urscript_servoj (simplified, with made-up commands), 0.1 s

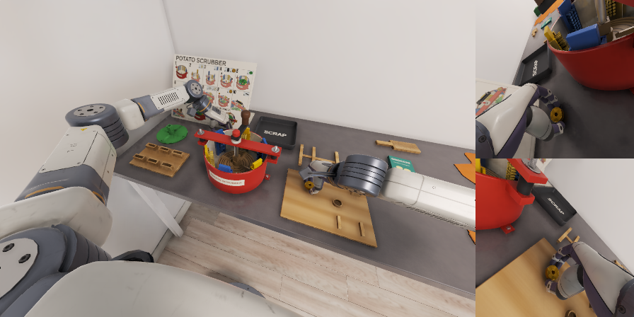R joints 84 46 -92 125 48 -72 70, 495 -103 23, 0 0 -100, 96 27 0, 30, tips 15 25 124, 24 71 125, 6 70 125, -10 41 56, -22 42 51. L joints 85 47 -91 61 122 -66 -66, 649 297 16, 0 0 -100, -32 95 0, 30, tips 15 -24 124, 24 -69 125, 6 -70 125, -10 -42 56, -22 -41 51. Torso joints 627. Base. Camera 125 27 479, 64 23 -73, 34 -94 0
right: servoj([1.4574, 0.7995, -1.6130, 2.1800, 0.8293, -1.2576, 1.2276])
right: rq_move(175)
right: set_thumb([0.015, 0.025, 0.124])
right: set_index([0.024, 0.071, 0.125])
right: set_middle([0.006, 0.070, 0.125])
right: set_ring([-0.010, 0.041, 0.056])
right: set_little([-0.022, 0.042, 0.051])
left: servoj([1.4764, 0.8162, -1.5815, 1.0639, 2.1335, -1.1530, -1.1514])
left: rq_move(175)
left: set_thumb([0.015, -0.024, 0.124])
left: set_index([0.024, -0.069, 0.125])
left: set_middle([0.006, -0.070, 0.125])
left: set_ring([-0.010, -0.042, 0.056])
left: set_little([-0.022, -0.041, 0.051])
set_torso([0.627])
set_base([0.000, 0.000, 0.0000])

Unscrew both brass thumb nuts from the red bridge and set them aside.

right: rq_move(163)
right: set_thumb([0.015, 0.022, 0.124])
right: set_index([0.024, 0.072, 0.125])
right: set_middle([0.006, 0.072, 0.125])
right: set_ring([-0.010, 0.041, 0.058])
right: set_little([-0.021, 0.041, 0.053])
left: rq_move(166)
left: set_thumb([0.015, -0.023, 0.124])
left: set_index([0.024, -0.071, 0.125])
left: set_middle([0.006, -0.071, 0.125])
left: set_ring([-0.010, -0.041, 0.058])
left: set_little([-0.022, -0.041, 0.053])
set_base([0.000, 0.000, -0.0002])
